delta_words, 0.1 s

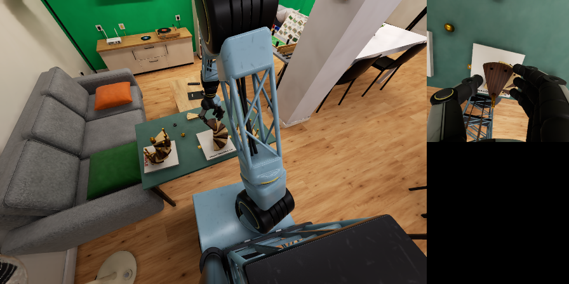R -13 679 648, 2 100 1, 85 -2 53, 65, tips 0 -44 176, 30 38 177, 0 44 178, -30 39 178. Base. Camera 1638, 0 83 56, 100 0 0

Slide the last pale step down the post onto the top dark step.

R away 1 tipaway 0 close 3t500500500i500503500m500498500r500503500 B500500500
